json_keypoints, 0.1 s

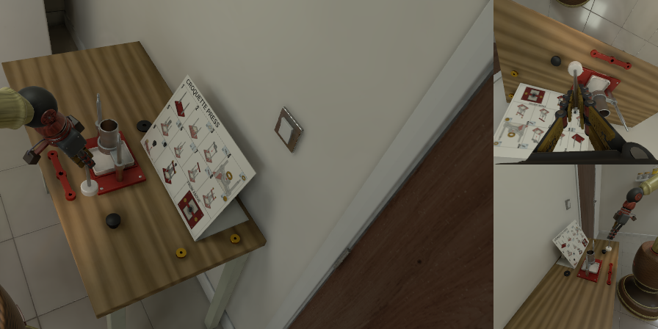R 479 127 1014, 36 9 -93, -26 96 0, 9. Base. Camera 203 -582 1944, 52 40 -75, 77 -61 20
{"arm": {"points": [435.1, 115.8, 1125.5, 482.4, 113.3, 1014.3, 474.8, 141.1, 1014.2]}, "base": [0.0, 0.0, 0.000]}

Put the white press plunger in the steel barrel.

{"arm": {"points": [458.9, 140.6, 1164.5, 506.5, 141.2, 1053.5, 498.6, 166.6, 1053.5]}}
